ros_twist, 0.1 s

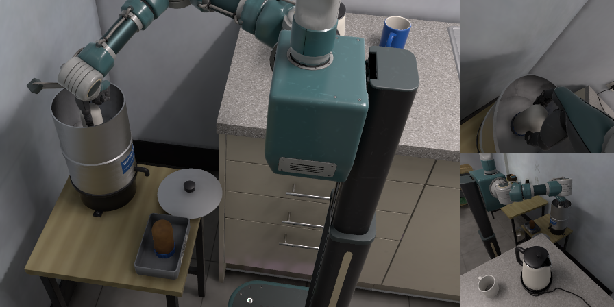R 563 -148 291, 0 0 -100, 28 -96 0, 50, tips 16 14 125, 25 79 126, 7 79 125, -10 43 56, -22 42 51. Base. Camera 84 771 1189, 9 -68 -72, -99 -15 2

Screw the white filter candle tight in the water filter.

twist: {linear: {x: 0.000, y: -0.005, z: -0.002}, angular: {x: 0.00, y: 0.01, z: 1.70}}
gripper: {position: 0.059}
thumb: {thumb_x: 0.001, thumb_y: 0.015, thumb_z: 0.004}
index: {index_x: 0.000, index_y: 0.000, index_z: 0.000}
middle: {middle_x: 0.000, middle_y: -0.012, middle_z: 0.000}
ring: {ring_x: 0.000, ring_y: -0.007, ring_z: 0.022}
little: {little_x: 0.000, little_y: -0.001, little_z: 0.016}
cmd_vel: {linear: {x: 0.000, y: 0.000}, angular: {z: 0.00}}
